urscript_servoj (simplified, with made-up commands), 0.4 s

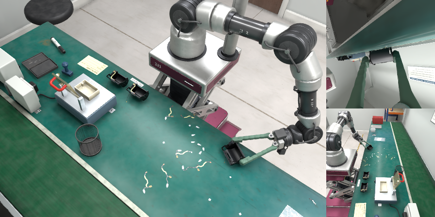R joints -91 76 -5 80 -48 89 158, 254 416 31, 75 -61 -25, 63 78 -2, 76. Torso joints 169. Camera 883 546 982, -49 -38 -78, -64 77 2
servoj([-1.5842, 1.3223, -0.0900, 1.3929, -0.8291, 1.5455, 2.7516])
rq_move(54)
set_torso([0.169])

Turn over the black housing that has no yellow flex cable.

servoj([-1.5841, 1.3260, -0.0898, 1.3894, -0.8284, 1.5453, 2.7511])
rq_move(82)
